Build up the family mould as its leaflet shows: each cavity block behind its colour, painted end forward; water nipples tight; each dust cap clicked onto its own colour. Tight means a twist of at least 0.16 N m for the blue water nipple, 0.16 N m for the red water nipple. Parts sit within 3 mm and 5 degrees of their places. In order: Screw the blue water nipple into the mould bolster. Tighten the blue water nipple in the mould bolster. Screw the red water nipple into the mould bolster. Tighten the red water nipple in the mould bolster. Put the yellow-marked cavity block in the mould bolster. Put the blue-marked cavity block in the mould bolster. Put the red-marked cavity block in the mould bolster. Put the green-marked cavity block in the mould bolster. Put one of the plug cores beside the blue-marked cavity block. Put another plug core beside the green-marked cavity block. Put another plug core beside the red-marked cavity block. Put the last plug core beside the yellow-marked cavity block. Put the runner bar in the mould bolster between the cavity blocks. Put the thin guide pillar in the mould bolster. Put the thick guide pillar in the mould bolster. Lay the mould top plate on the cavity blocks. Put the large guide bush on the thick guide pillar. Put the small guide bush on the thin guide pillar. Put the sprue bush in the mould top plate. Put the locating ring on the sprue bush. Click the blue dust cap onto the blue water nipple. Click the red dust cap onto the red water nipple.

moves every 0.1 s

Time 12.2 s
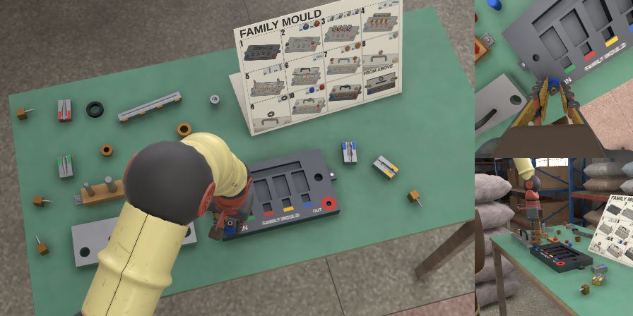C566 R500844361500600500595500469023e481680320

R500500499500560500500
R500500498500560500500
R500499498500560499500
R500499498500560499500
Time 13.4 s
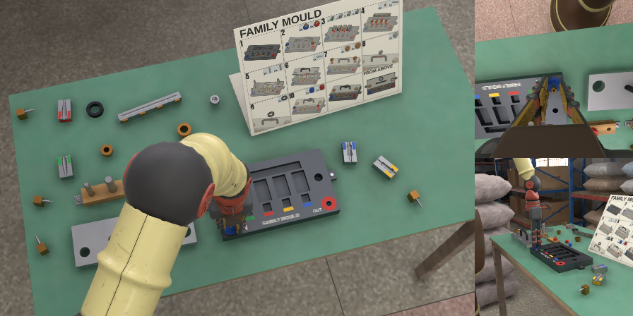C566 R500844361500600499401500489023e480680320

R500499499500520500500
hold
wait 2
R499499499500500500511
hold
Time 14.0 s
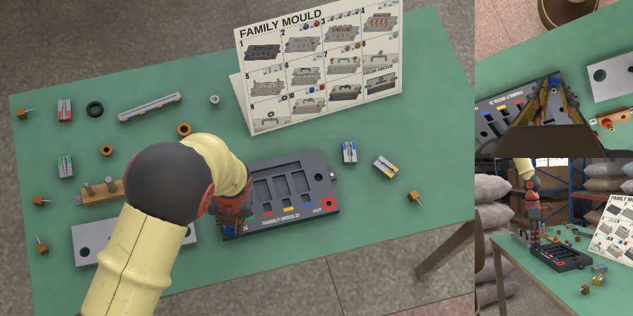C566 R500844361500600499400500507023e481680320

hold
hold
hold
hold
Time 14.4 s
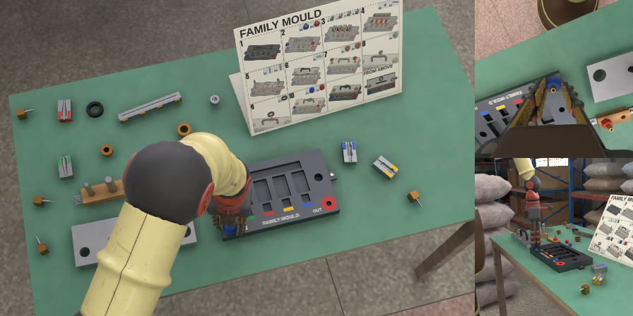C566 R499844361500600499400500507034e480680320

hold
hold
R500498498501493500500
R500498499500480500500
R500498499500465500500
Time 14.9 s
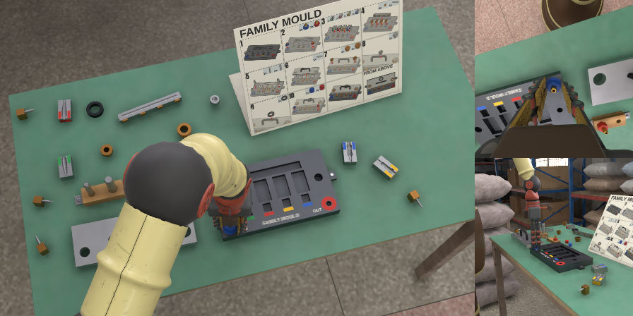C566 R499844361500600499400500493034e480680320

R500498499500452500500
R500498498500445500500
R500498498500442500500
R500499499500442500500
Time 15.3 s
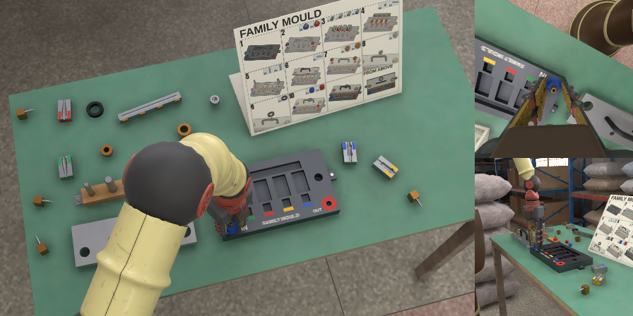C566 R500844361501600500434500425034e480680320

R500499499500442500500
R500499499500442500500
R500498498500443500500
R500498498500443500500
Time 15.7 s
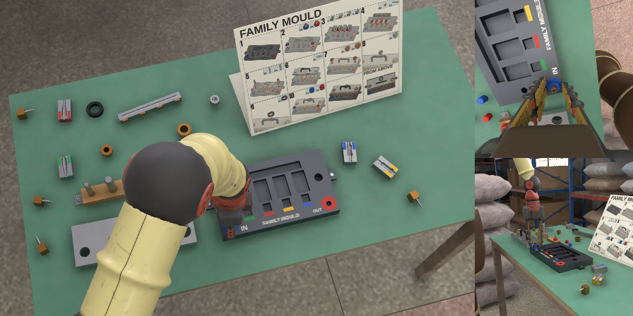C566 R500844361501600500515500401034e480680320

R500498499500442500500
R500498499500442500500
R500499499499442500500
R500499499499443500500
